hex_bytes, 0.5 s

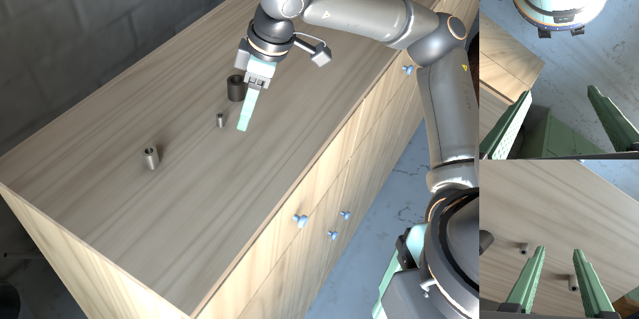R -2 488 560, -24 97 6, -20 1 -98, 40. L 118 342 102, 0 100 0, 18 0 -98, 80. Camera 596, -2 73 68, 100 3 0

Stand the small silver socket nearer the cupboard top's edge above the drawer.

59D4C6A9B841710982800800800800800800800000
